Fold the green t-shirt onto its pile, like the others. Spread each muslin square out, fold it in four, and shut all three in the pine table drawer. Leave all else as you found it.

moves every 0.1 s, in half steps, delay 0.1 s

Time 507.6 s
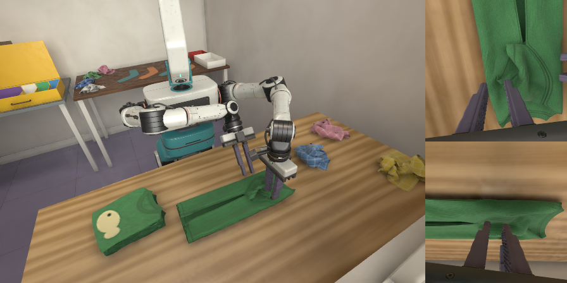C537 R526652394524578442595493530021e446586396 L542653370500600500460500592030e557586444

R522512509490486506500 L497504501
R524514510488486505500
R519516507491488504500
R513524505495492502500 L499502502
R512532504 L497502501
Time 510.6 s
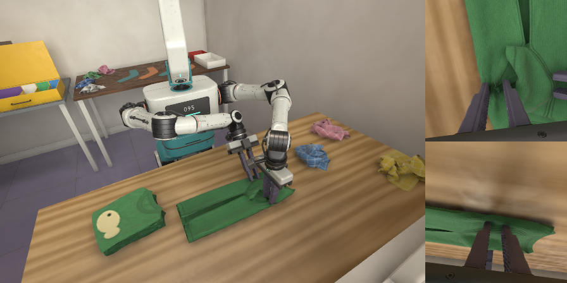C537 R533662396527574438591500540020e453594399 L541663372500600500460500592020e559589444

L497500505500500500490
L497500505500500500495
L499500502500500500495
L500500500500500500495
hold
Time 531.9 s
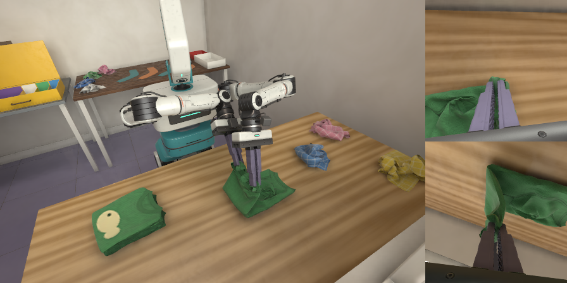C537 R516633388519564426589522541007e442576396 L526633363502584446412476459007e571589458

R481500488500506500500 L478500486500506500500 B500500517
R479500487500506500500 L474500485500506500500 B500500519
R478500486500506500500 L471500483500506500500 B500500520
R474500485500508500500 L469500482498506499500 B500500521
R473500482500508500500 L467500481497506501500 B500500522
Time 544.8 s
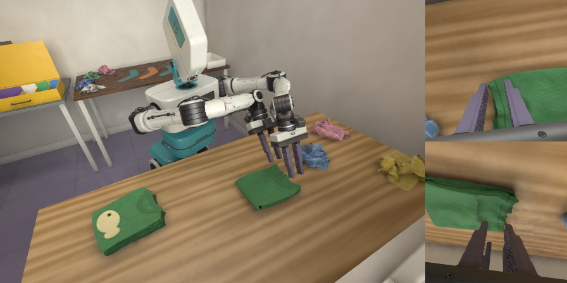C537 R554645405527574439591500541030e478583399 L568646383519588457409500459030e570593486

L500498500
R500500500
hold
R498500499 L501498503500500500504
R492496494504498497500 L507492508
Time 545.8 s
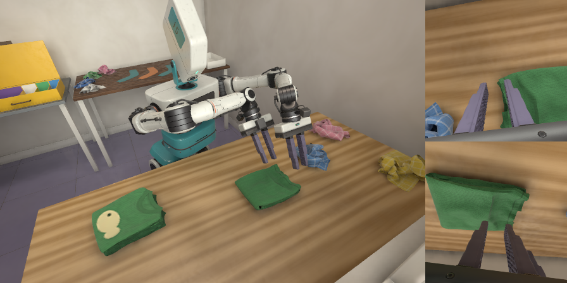C537 R547642400532580449590491543034e469581389 L573639389519588457409500459030e572591490

R459494470526494493500 L538466540
R455496468527492491504 L542466541500500500533
R452500467529492492500 L546468546
R452500467530492493503 L547468549502500501506
R454500468530492489500 L548468551
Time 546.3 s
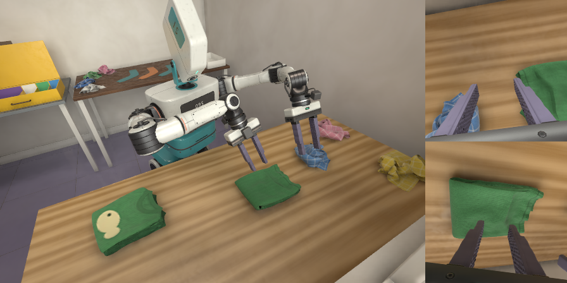C537 R534641392541587473585473545047e446586371 L585630400519588456409500459070e576589501

R455502466531494487503 L550470552500500500505
R455506466532494485500 L552472553
R458508468531494482503 L550474552500500500506
R460512468530494484500 L546474550
R463516470529494483500 L546476550503500499504
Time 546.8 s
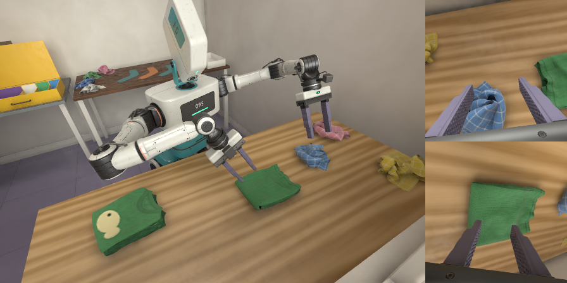C537 R522642383555584502577449538053e417600363 L598622414519588456408499460081e578589513

R467518472528496485500 L544482549
R468518475525496486504 L540484545500500500503
R473516478522496487500 L536486540
R477516479519496489500 L531488536e499494524
R480514483516496490500 L526490529
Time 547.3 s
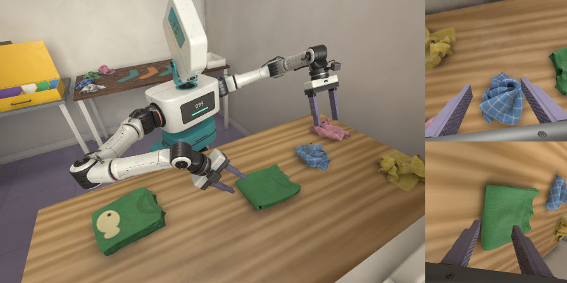C537 R514646376565572523567431527057e397611365 L609617427519588457408500460088e579589521

R484512487513498493500 L521494524
R491508491508500497500 L512496513
L504498504500498500503
hold
hold
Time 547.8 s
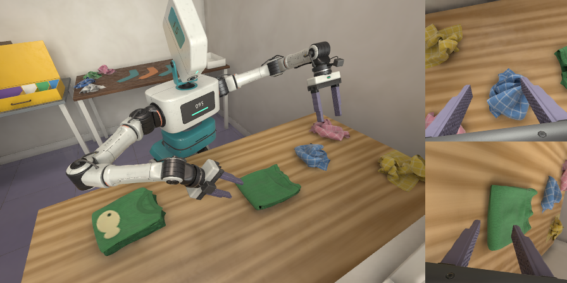C537 R511649374568567530563426522057e392614367 L613615431519588457409500460088e579589525

hold
hold
hold
R506502501499498502500
R512502504496498503500
R516506504496498504500
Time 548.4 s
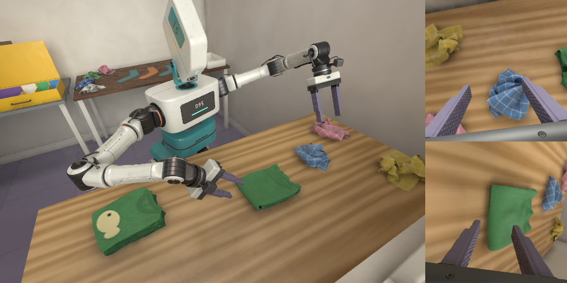C537 R512649374567568530564427523057e392614366 L613615431519588457409500459091e579589525

R519508507495498506500
R523514507494498508500
R525520508494498508500
R527522509494498508500e536492491
R527524509494498508500
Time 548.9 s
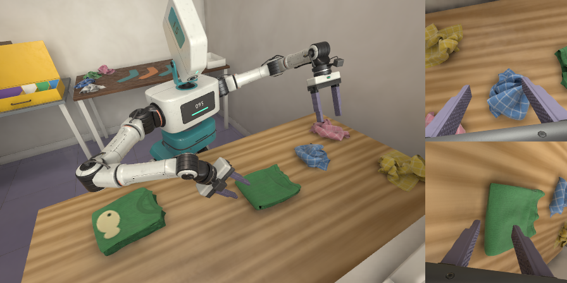C537 R518653376562574527568432528057e401613364 L613615431519588457409500459091e579589525

R524526510495498506500
R520526510
R516522508 L500500500
R512518506500500500491
R506514501
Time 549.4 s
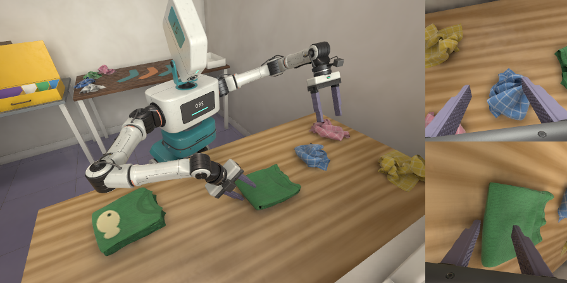C537 R523659378559577526570436531057e408613363 L613616431519588457409500459091e579588525

R498510499500500500483
R496512498
R498508499500500500489
R496506498
R496504498500500500493
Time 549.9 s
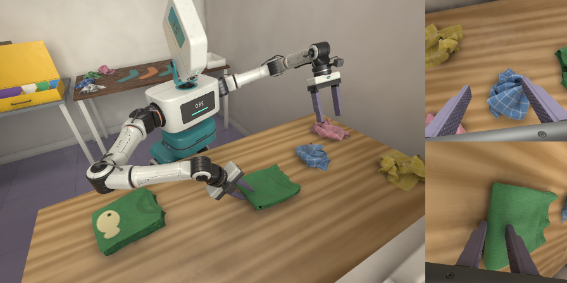C537 R523661378558577526571436531033e409614363 L613616431519588457409500459091e579589525

R496506498
R498506499500500500493
R498506499
R498506499500500500493
R498506499
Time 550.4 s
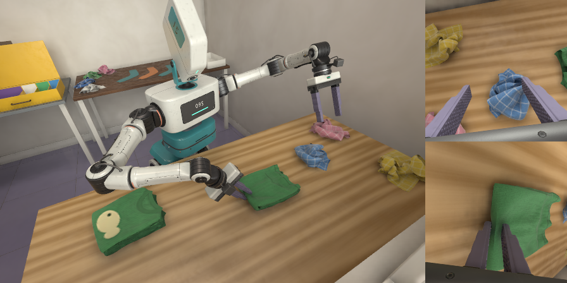C537 R522662378558577526571436531013e408614363 L613616431519588457409500459091e579588525

R500504500500500500493
R500506500500500500494
R498506499
hold
R500504500
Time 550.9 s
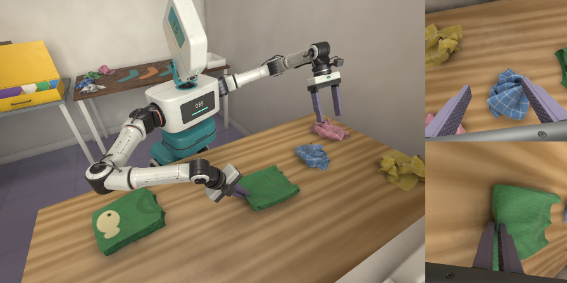C537 R522663377559577526570436531008e407615363 L613615431519588457409500459091e579588525

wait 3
R502496501
R504488502499500502500
R505478503498500504500
R505472503498500504500
R506466501498500504500
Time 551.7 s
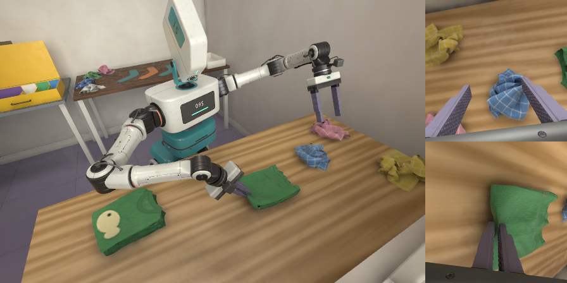C537 R523660378557578525571437531008e409614363 L613616431519588457409500459091e579588525

R505462503498500504500
R507460504497500505500
R509458505497500505500
R509456505496500507500
R509458505495500511500e533464501
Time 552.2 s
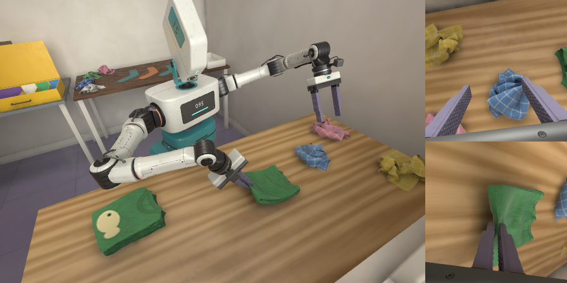C537 R525649379554581524574441533008e414609362 L613616431519588457409500459091e579588525

R511458505494500512500e541460503
R512456508495500515500e546460506
R512456508495500515500
R511456510492500516500
R511456510492500516500
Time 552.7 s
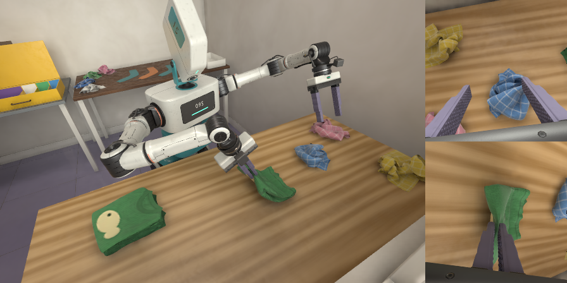C537 R527637381542589519581453536007e425599363 L613616431519588457409500459091e579588525

R508456511492500516500
R503456508492500516500
R499456506492500516500
R497456505494504517500
R494456504494510517500
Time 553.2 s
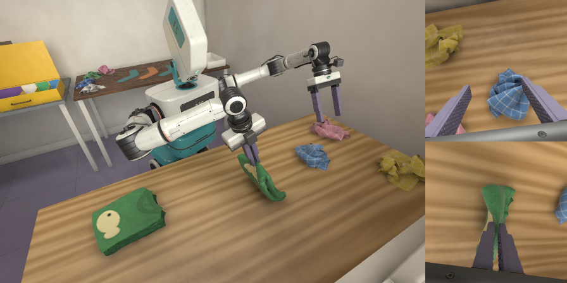C537 R528625383528595512587469538007e438588368 L613616431519588457409500459091e579588525

R491456504495512515500
R491458504495510515500
R489460504495510515500
R489462504495510513500
R489466504495508513500e516460530
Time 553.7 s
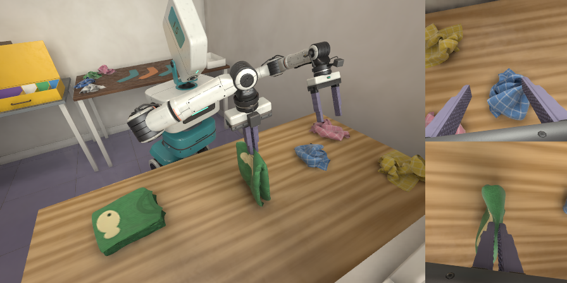C537 R526614384515599505594484530007e447578375 L613616431519588457409500459091e579588525

R487468503495508513500e512456533
R487470503496508512500e511460532
R487472503497508510500e507466530
R490476502496506507500e507472526
R490478502496504507500e506478523
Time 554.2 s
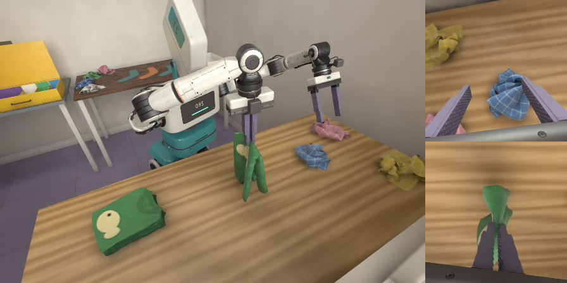C537 R523605385504600502597495523007e450567384 L613616431519588457409500459091e579589525

R491482500496504507500e506482519
R493486501499504506500e505486516
R496494500e502492510
hold
hold
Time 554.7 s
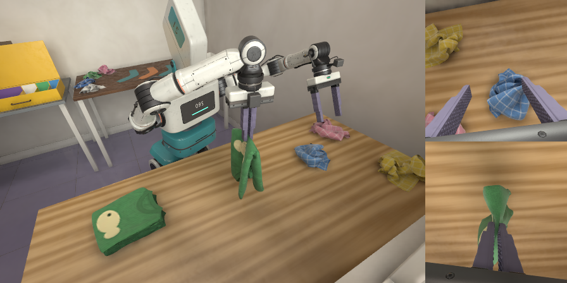C537 R521602385500600500598500521007e452563388 L613616431519588457409500459091e579588525

R500498500
hold
hold
hold
hold
hold
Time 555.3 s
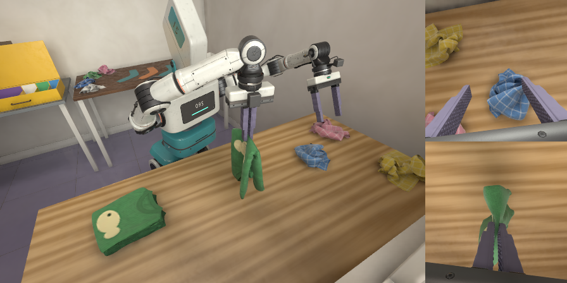C537 R521602385500600500598500521007e452563388 L613616431519588457409500459091e579588525

hold
hold
hold
hold
hold
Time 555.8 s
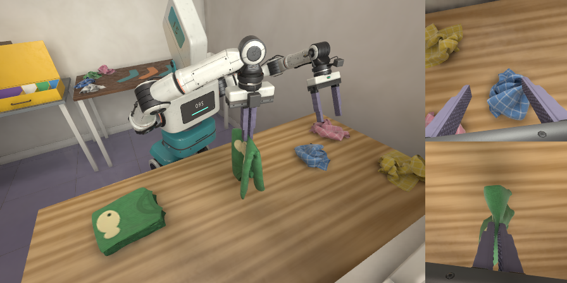C537 R521602385500600500598500521007e452563388 L613616431519588457409500459091e579588525

hold
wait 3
B500500497
B500500487
B500500471
R498500499 L497500496 B500500454
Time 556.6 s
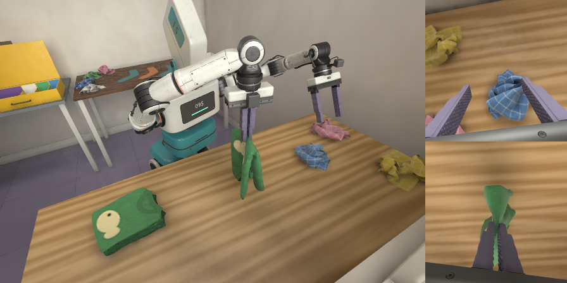C537 R519602384500600500598500519007e450563389 L612616429518588456408500461091e580588523

R496500498 B500500442
L499500497501502498500 B500500436
B500500435
L500500500500500500500 B500500439
R500500500 B500500448
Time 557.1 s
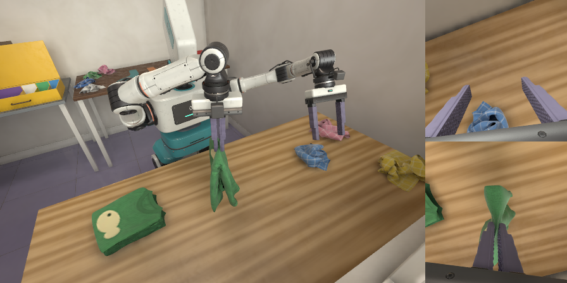C537 R495602372500600500600500498007e428563391 L595616396509588454402500482091e583588495

B500500461
R502500501 B500500478
L503500504
R504500502
hold
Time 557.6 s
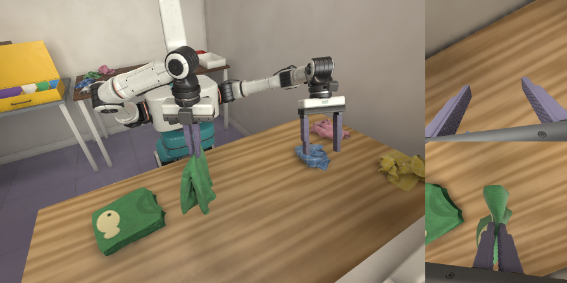C537 R480602368500600500599500485007e416563395 L582616379503588453400500494091e583588478

hold
L500500500
hold
hold
hold
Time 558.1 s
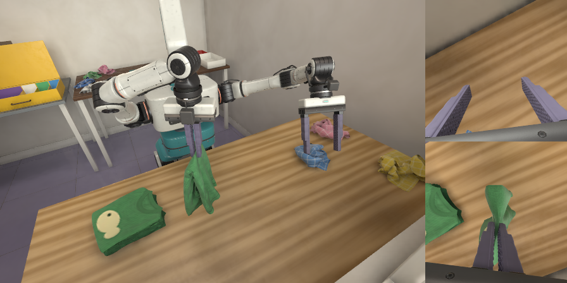C537 R480602368500600500599500486007e417563395 L582616379503588453400500494091e583589479

hold
hold
hold
hold
hold
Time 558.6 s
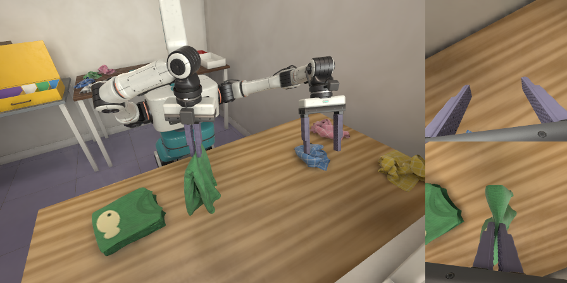C537 R480602368500600500599500486007e417563395 L582616379503588453400500494091e583589479

hold
hold
hold
R496498500500508500500e495492506
R490496502500518500500e490484511
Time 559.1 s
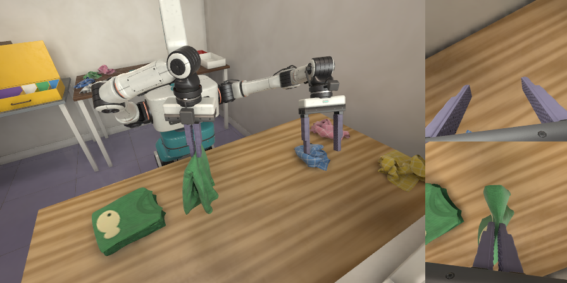C537 R480602368500600500599500486007e417563395 L582616379503588453400500494091e583589479

R489496504500522500500e487486509
R489496504500522500500
R488496501500522500500
R486496502500524500500
R486494502500526500500
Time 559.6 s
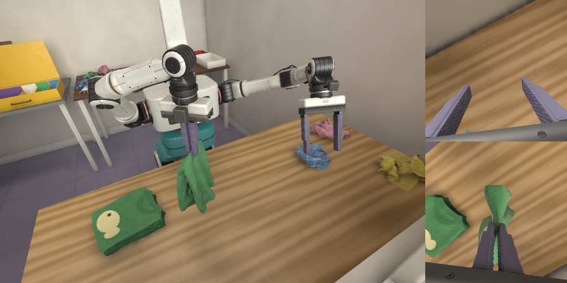C537 R478601368500600500594500467007e413560397 L582616379503588453400500494091e583588479

R486494502500528500500
R485496504500530500500
R483496503500530500500
R483496503500530500500
R483496503500532500500
